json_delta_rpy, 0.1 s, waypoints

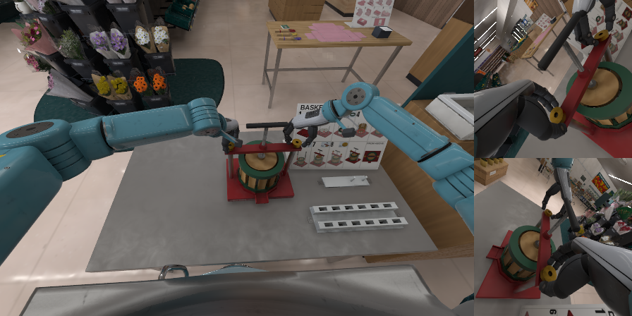R 513 -235 244, -2 -1 -100, 45 89 -1, 35, tips 15 22 124, 24 72 125, 6 72 125. L 510 0 245, 0 1 -100, -92 40 1, 35, tips 16 -22 124, 23 -72 125, 6 -72 125. Base. Head -3 53. Camera 112 -4 695, 60 -3 -80, -5 -100 0

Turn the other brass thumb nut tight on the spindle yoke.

{"right": {"position": {"x": -0.4, "y": 1.5, "z": 0.8}, "rotation": {"roll": -0.2, "pitch": -0.1, "yaw": 15.6}, "thumb": {"thumb_x": -0.8, "thumb_y": 0.5, "thumb_z": 0.0}, "index": {"index_x": 0.0, "index_y": 0.3, "index_z": 0.0}, "middle": {"middle_x": 0.8, "middle_y": 0.8, "middle_z": 0.0}}, "left": {"position": {"x": 1.1, "y": 0.3, "z": -0.9}, "rotation": {"roll": 0.0, "pitch": -0.3, "yaw": 15.9}, "thumb": {"thumb_x": 0.5, "thumb_y": -0.2, "thumb_z": 0.0}, "middle": {"middle_x": 0.0, "middle_y": -0.1, "middle_z": 0.0}}, "base": {"forward": -0.1, "left": -0.5, "turn_left": 0.0}, "head": {"pan": 0.5, "tilt": 0.0}}
